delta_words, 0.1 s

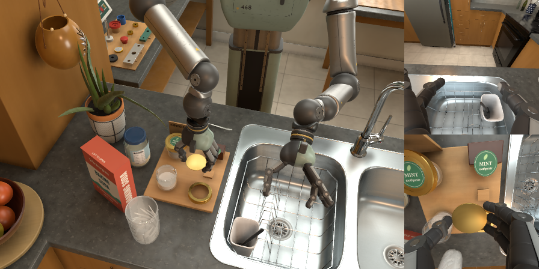R -11 963 764, -1 100 -2, 97 0 -26, 59, tips 0 -43 145, 23 28 146, 0 34 147, -23 28 146. L 226 885 585, -27 47 -84, -95 0 31, 93, tips 0 56 145, 23 -102 129, 0 -55 147, -23 -101 130. Base. Camera 1062, 0 74 67, 100 0 0

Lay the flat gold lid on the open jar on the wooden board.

R left 43 up 16 near 11 tipaway 1 close 15t500503500i500500500m500495499r500500500 L right 0 open 1t500500501i500500500m500500499r500498498 B500500500
